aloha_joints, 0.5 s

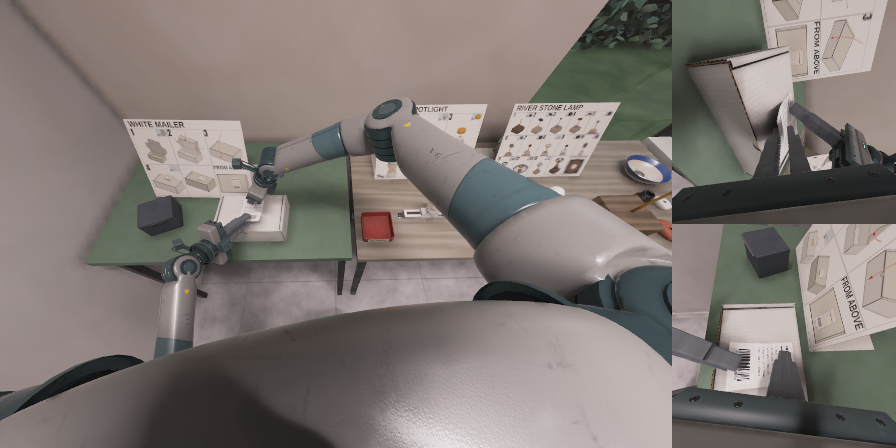R joints 76 -2 -113 69 -103 32 11, 644 212 101, 20 50 -85, 93 -36 0, 0. L joints -11 16 3 113 -128 47 61, 560 226 109, 76 -48 -44, 46 -8 88, 13. Torso joints 857. Base. Camera 118 -10 784, 48 -9 -87, -18 -98 0
[-0.188, 0.287, 0.048, 1.975, -2.229, 0.816, 1.071, 0.10, 1.319, -0.027, -1.980, 1.200, -1.792, 0.553, 0.186, 0.00, 0.857, 0.000, 0.000, 0.000]

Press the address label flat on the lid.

[-0.244, 0.325, 0.087, 2.053, -2.200, 0.835, 1.098, 0.16, 1.314, -0.032, -1.983, 1.189, -1.788, 0.555, 0.179, 0.00, 0.857, 0.000, 0.000, 0.000]
